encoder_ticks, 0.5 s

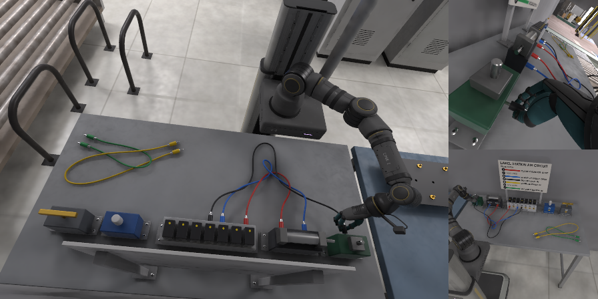R joints -58 83 -85 54 51 83 109, 589 173 55, 29 11 -95, -11 -98 -15, 8, tips 12 28 104, 21 49 106, 4 49 105. Torso joints 539. Base. Camera 806 -312 825, -52 6 -85, -7 99 11
1394,2994,1077,2657,2625,2993,3289,8,12,28,104,21,49,106,4,49,105,539,0,0,2048

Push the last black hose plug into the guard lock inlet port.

1451,3001,1082,2559,2624,3018,3322,0,21,55,92,17,31,98,4,35,98,539,0,0,2048
